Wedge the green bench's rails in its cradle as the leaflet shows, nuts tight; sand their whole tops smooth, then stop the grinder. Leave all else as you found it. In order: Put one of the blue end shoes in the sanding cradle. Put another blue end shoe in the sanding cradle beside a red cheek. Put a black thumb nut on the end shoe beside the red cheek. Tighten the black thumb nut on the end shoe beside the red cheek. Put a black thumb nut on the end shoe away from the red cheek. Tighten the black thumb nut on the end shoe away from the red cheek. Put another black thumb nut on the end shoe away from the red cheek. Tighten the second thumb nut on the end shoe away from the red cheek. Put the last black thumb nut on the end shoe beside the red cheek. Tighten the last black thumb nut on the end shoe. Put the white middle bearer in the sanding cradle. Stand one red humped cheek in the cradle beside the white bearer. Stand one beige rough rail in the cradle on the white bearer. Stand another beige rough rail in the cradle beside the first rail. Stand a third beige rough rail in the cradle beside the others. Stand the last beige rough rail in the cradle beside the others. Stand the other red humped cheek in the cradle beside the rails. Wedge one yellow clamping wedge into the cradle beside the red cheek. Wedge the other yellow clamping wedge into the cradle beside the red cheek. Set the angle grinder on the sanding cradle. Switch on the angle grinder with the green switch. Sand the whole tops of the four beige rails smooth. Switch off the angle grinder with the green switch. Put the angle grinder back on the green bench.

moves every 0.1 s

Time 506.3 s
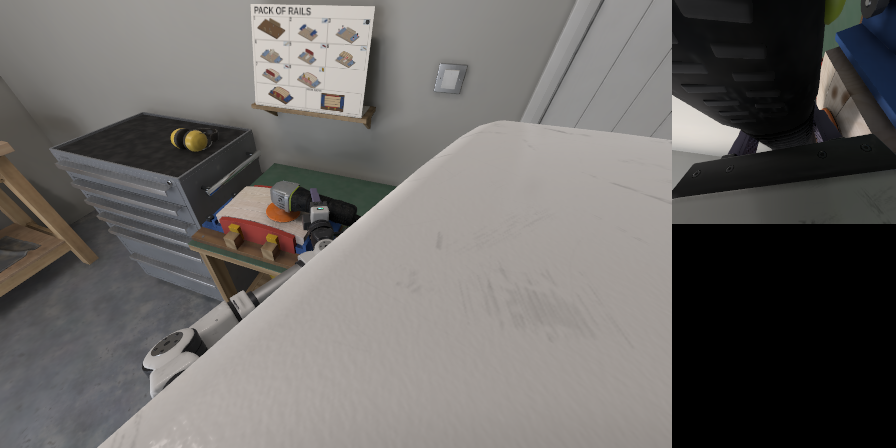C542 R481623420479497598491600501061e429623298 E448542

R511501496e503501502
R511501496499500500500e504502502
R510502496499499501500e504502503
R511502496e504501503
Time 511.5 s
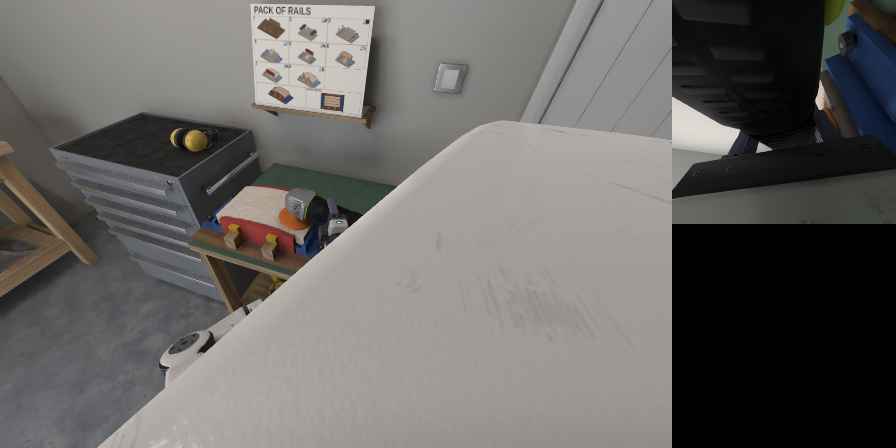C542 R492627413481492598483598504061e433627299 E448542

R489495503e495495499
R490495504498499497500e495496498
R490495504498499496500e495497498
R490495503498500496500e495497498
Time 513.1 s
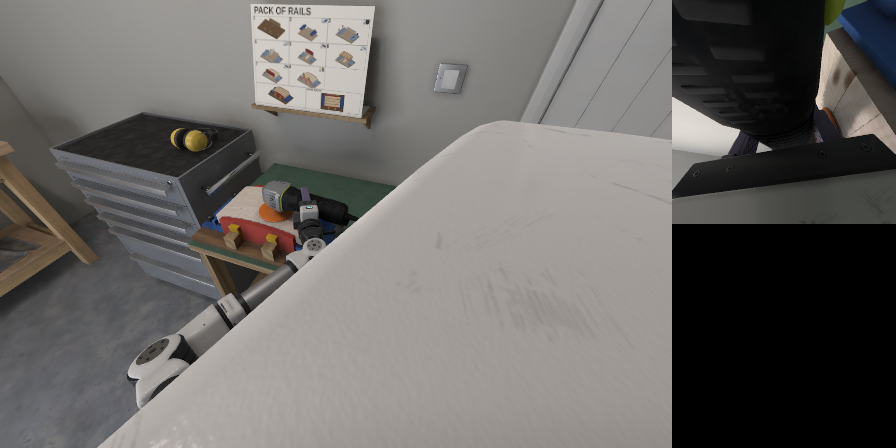C542 R473622420480498598494600501061e425622295 E448542

R489497503498499497500e496495499
R489497503497499497500e496495499
R489497503497499497500e495496498
R491497503498500496500e495496498
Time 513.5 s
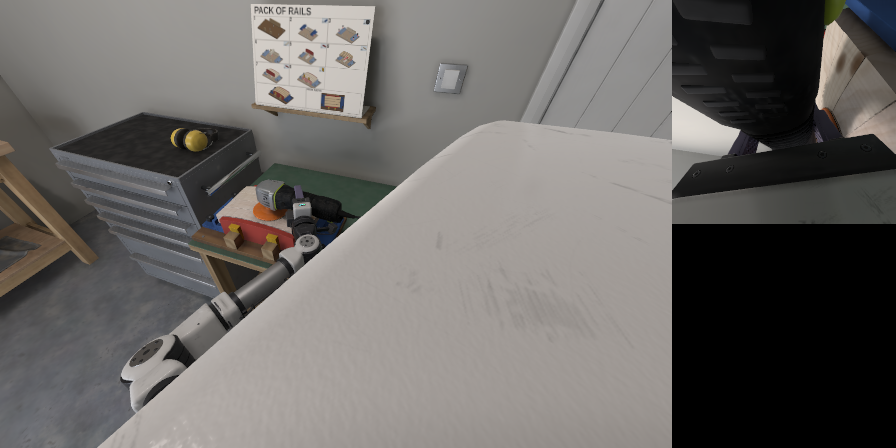C542 R468621422479499598495600500061e423621294 E448542

R491497503498500495500e495495498
R491497503497500495500e495494498
R490497503e495495498
R490498503497500496500e495495498
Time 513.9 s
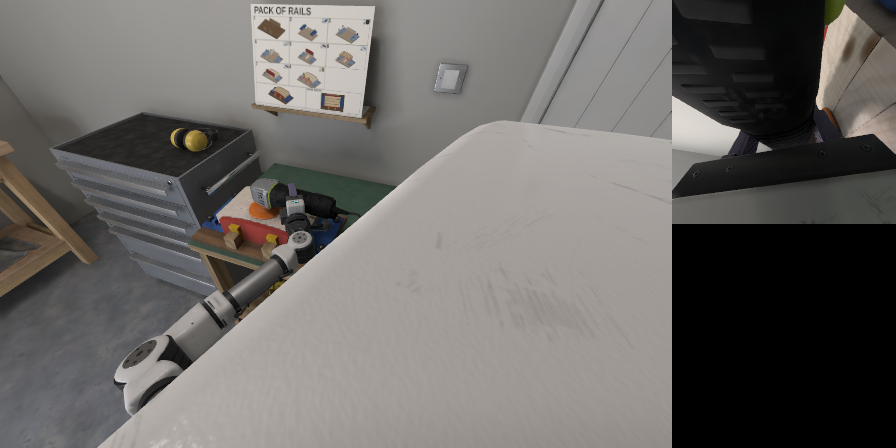C542 R464620423479500598498600500061e422620293 E448542

R489498504497500496500e495494498
R489498504497500496500e496494499
R489498503497500496500e496494499
R489498503497499496500e495494499
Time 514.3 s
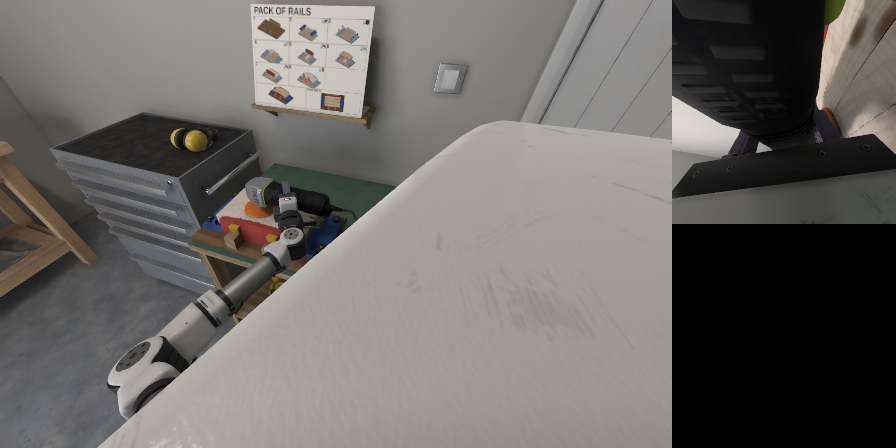C542 R459620425480501598500600499061e420619292 E448542

R489499503497499496500e496494500
R490499503497500496500e496494499
R490499503e496493499
R490499503496499497500e496493500
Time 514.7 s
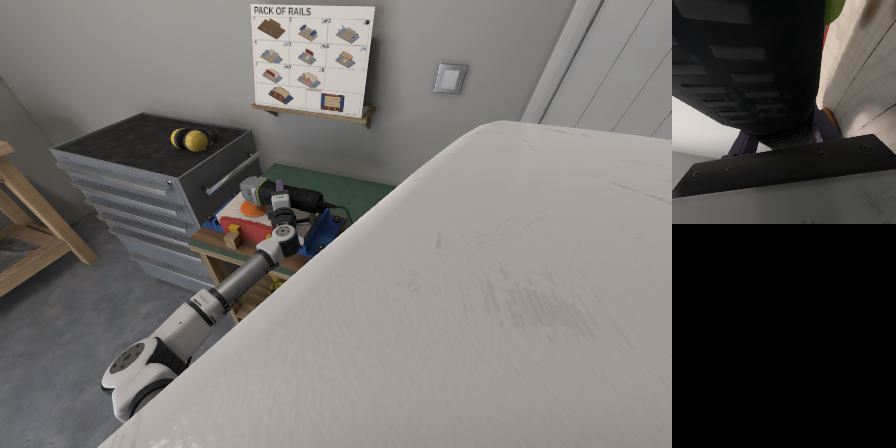C542 R455620427481502598503600498061e419618291 E448542

R489499503496499496500e495493500
R489499503e495493499
R489499502497499497500e495492499
R489498502497499496500e496492500
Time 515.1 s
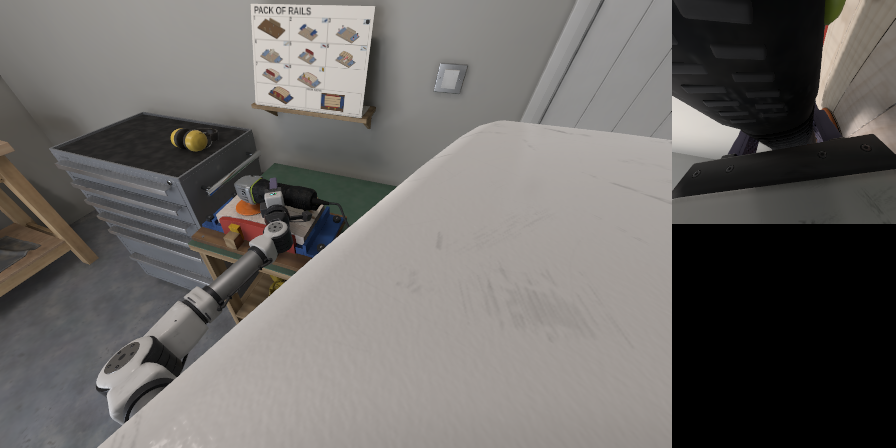C542 R450619429480504598505600497061e418616291 E448542

R490498502e495492499
R491498503497500496500e496492500
R492498504497501495500e496492500
R491498504497501495500e496492500
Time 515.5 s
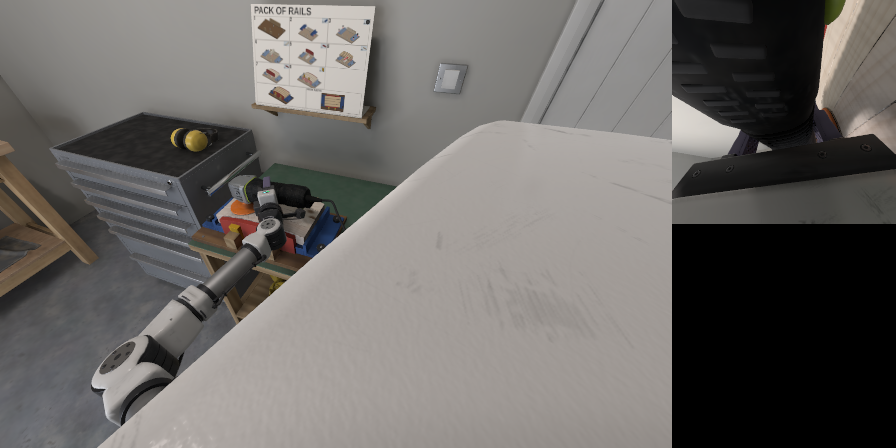C542 R445619430479505598507600496061e418615291 E448542

R491499503e496492500
R492499503497500495500e495491499
R491499503e496490502
R490499503496500495500e495490500
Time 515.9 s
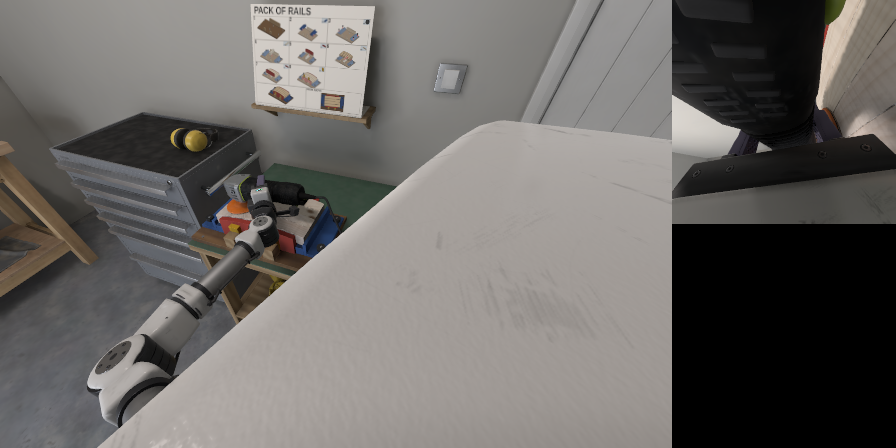C542 R440619432480506598510599496061e417614291 E448542

R490500503e495490500
R490500503496500496500e496490501
R490500503496500496500e496490501
R491500503497500495500e496489501
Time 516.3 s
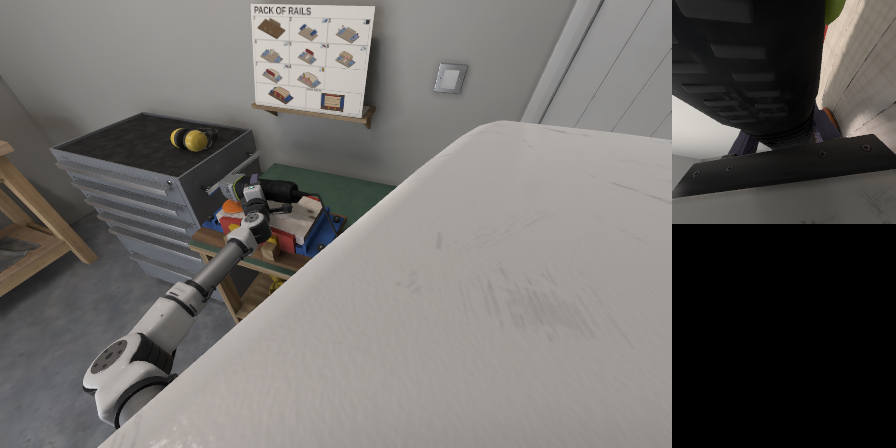C542 R435619434480509598513599494061e416613291 E448542

R491500503497500496500e496489501
R491500503496500496500e496489501
R490500503496500496500e496489502
R490500502e496489501
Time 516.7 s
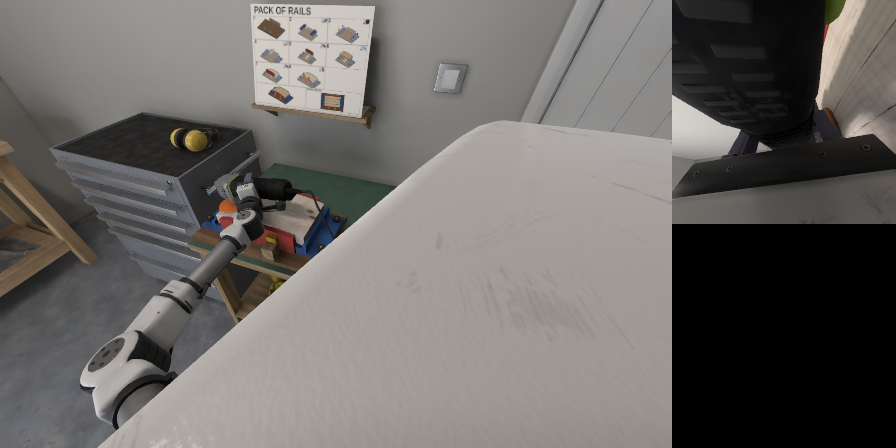C542 R430619436481510598516598493061e416611291 E448542

R491500502497500496500e496488502
R491500503497500496500e496487502
R491500503496500496500e497488503
R492499503496500495500e497488502
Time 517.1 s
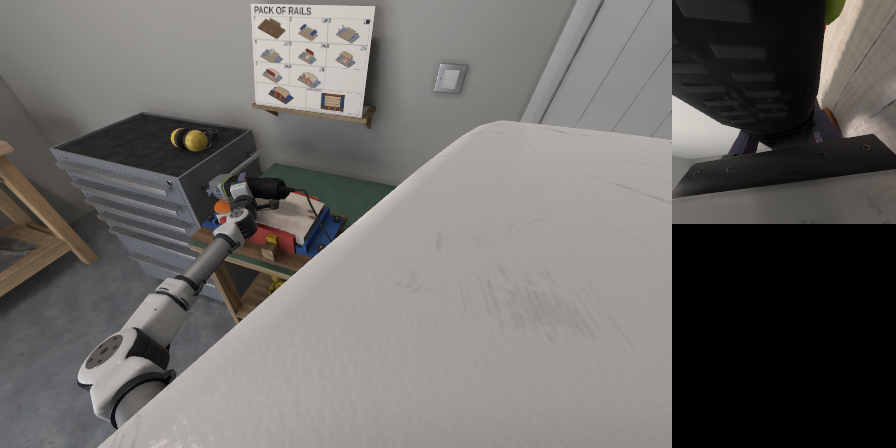C542 R425620437480511597517598492061e416610292 E448542

R493499503497501495500e496486503
R493499504497501495500e497487504
R494500503497501495500e497488503
R496499502497501495500e497488502
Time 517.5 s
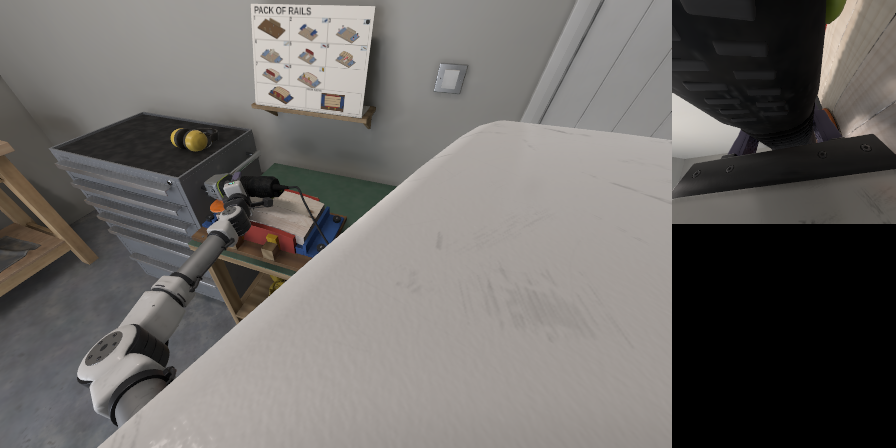C542 R421620439481513597520598491061e416609293 E448542

R498499501e496487501
R500499501497501496500e497489502
Re497489502
Re496488500
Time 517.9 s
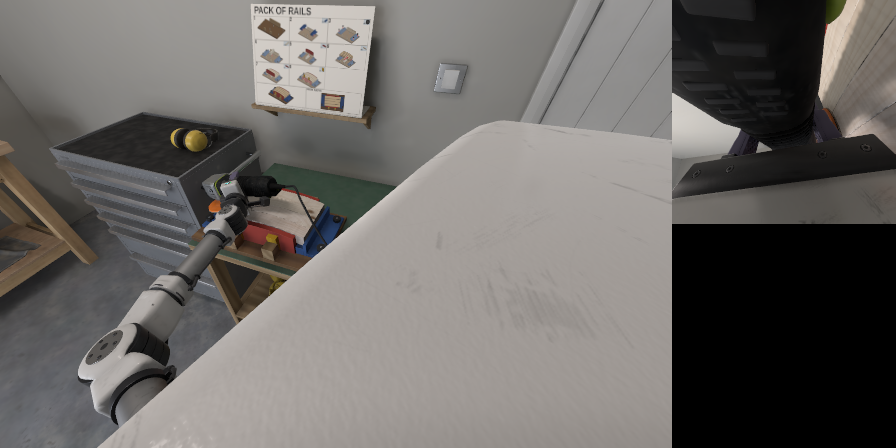C542 R419621440481513597521597491061e416608293 E448542

Re496489501
Re496489500
Re496488501
Re496488500
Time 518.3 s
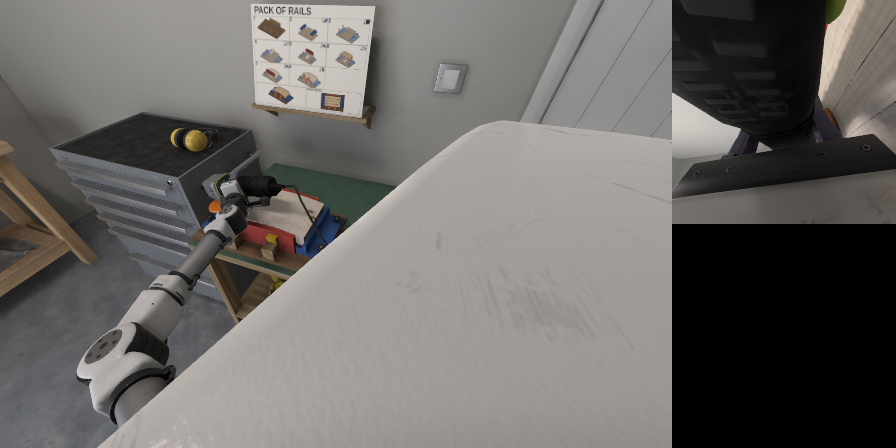C542 R419620440481513597521597491061e416608293 E448542

Re497490501
Re497490501
Re496489500
Re496489501
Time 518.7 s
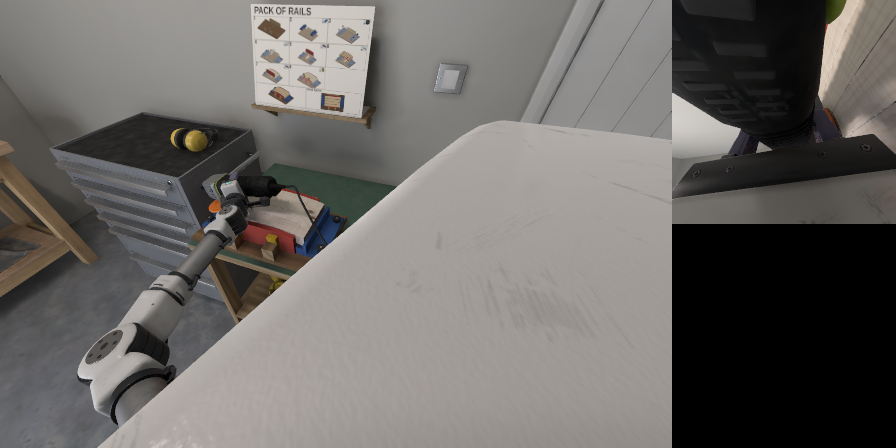C542 R419621440481513597521597491061e416608293 E448542

Re496489501
Re496488500
Re496488500
Re497490501
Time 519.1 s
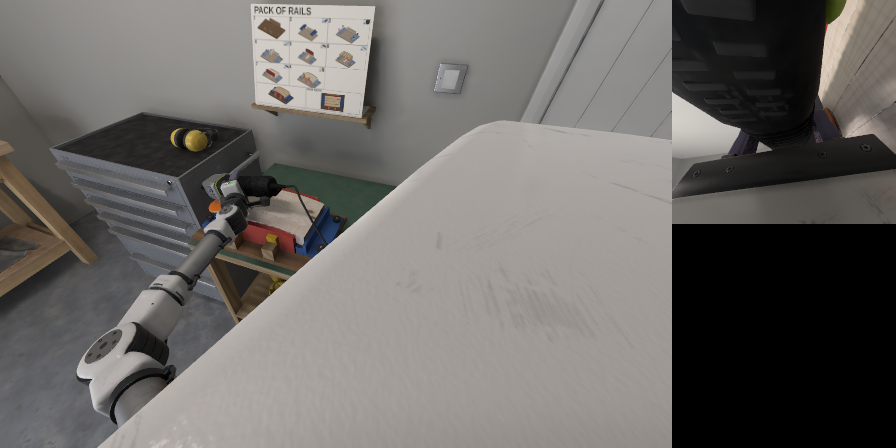C542 R419620440481513597521597491061e416608293 E448542

Re497490501
Re496489501
Re496489501
Re496489501
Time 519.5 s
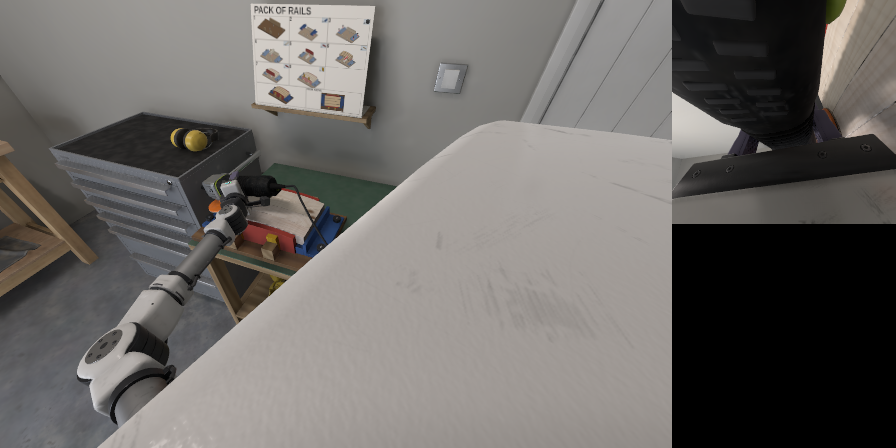C542 R419620440481513597521597491061e416608293 E448542

Re496488500
Re496488500
Re497490501
Re497490501
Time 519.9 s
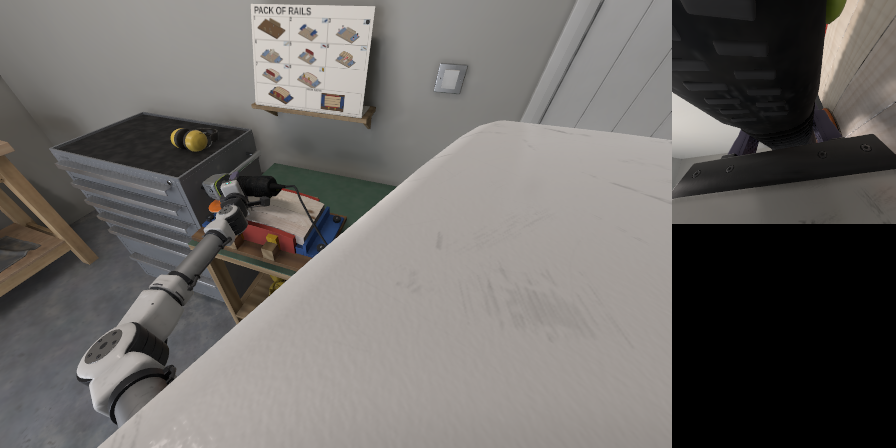C542 R419621440481513597521597491061e416608293 E448542

Re496489501
Re496489501
Re496489501
Re496488500
